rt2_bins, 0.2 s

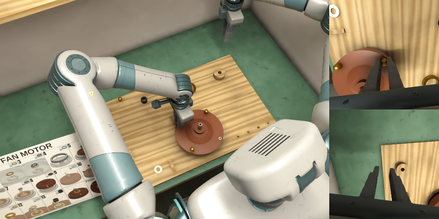R 680 -330 177, 0 0 -100, -98 22 0, 27. L 446 -7 84, 0 0 -100, 100 2 0, 15. Base. Camera 21 214 1128, 42 -16 -89, -41 -91 -3

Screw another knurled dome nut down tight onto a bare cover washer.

0 128 128 128 128 128 128 202 129 128 128 128 128 190 194 128 128 128
